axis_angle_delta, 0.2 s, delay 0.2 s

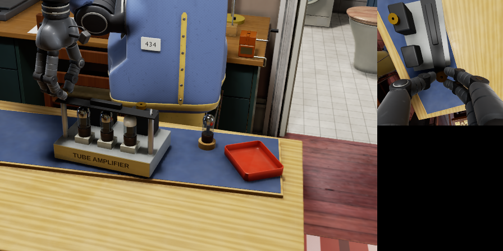R 615 -237 195, 0 1 -100, 87 -50 -1, 15, tips 0 -19 176, 15 18 177, -15 18 177. Camera 1725 33 725, -87 3 -49, 1 100 5

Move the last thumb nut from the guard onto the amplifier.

position: -0.1 0.1 1.4; rotation: -0.26 -0.07 -0.96 1.5; gripper: 0.0; thumb: 0.0 1.3 -0.5; index: 0.0 -1.0 -0.4; middle: 0.0 -0.9 -0.3
